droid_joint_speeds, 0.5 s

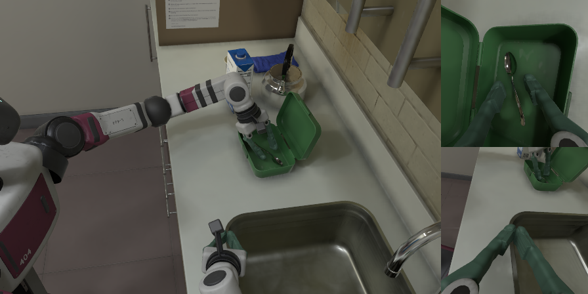R joints 61 1 56 -113 91 -64, 512 106 73, -9 86 -50, 99 10 0, 0. L joints 43 61 53 -115 84 -62, 569 461 27, 51 -12 -85, -62 -74 -26, 31. Torso joints 636. Camera 574 -418 875, -12 71 -70, 98 19 3

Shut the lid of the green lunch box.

[0.00, 0.00, 0.00, 0.00, 0.00, 0.00, 1.00, 0.24, 0.06, 0.10, -0.29, 0.18, -0.07, 0.60, 0.000]
